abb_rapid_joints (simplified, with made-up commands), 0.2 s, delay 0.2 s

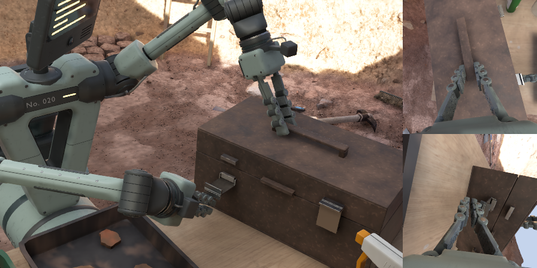R joints 105 17 -102 58 -22 71 -164, 628 93 64, -21 79 -57, -15 55 82, 5. L joints -33 140 56 85 106 -82 51, 638 279 202, 50 14 -86, 27 -96 0, 22. Torso joints 226. Camera 1253 -452 705, -67 55 -50, 61 79 6
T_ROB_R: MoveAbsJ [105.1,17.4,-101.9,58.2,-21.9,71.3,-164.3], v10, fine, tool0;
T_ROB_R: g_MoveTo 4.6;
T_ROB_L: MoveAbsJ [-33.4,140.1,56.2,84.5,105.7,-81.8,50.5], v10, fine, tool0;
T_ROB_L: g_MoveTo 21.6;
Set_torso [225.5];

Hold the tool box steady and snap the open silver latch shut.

T_ROB_R: MoveAbsJ [105.0,16.9,-101.9,57.5,-21.9,71.5,-164.3], v20, fine, tool0;
T_ROB_R: g_MoveTo 7.3;
T_ROB_L: MoveAbsJ [-34.2,139.5,55.6,85.5,105.7,-80.9,51.2], v50, fine, tool0;
T_ROB_L: g_MoveTo 0.2;
Set_torso [224.6];
